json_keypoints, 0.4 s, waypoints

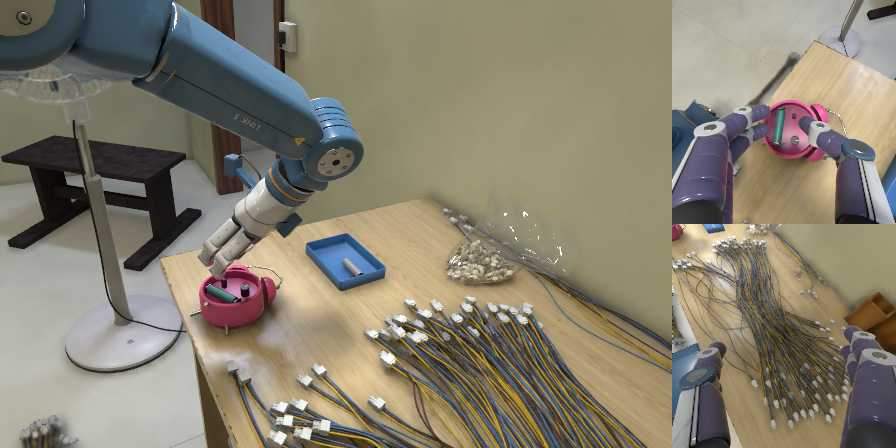R 608 -292 264, 48 56 -68, 84 -52 17, 126, tips 0 -75 146, 12 74 147, -12 74 147. L 517 507 97, -40 43 -81, 83 55 -12, 32, tips 0 25 146, 12 -24 147, -12 -24 147. Camera 365 -32 458, 45 75 -48, 87 -49 5
{"right": {"points": [550.8, -359.3, 345.0, 547.1, -254.4, 251.6, 669.8, -329.8, 276.5], "thumb": [0.0, -74.9, 145.6], "index": [11.5, 73.6, 146.7], "middle": [-11.5, 73.6, 146.7]}, "left": {"points": [565.5, 456.1, 194.1, 538.7, 521.3, 93.6, 495.9, 493.1, 100.0], "thumb": [0.0, 25.2, 145.7], "index": [11.5, -23.5, 146.7], "middle": [-11.5, -23.5, 146.7]}}

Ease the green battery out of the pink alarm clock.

{"right": {"points": [550.9, -358.8, 345.0, 547.3, -254.0, 251.5, 670.0, -329.3, 276.5]}, "left": {"points": [557.9, 468.0, 146.5, 531.0, 533.1, 46.0, 488.3, 505.0, 52.4], "index": [11.5, -23.5, 147.1], "middle": [-11.5, -23.5, 147.1]}}
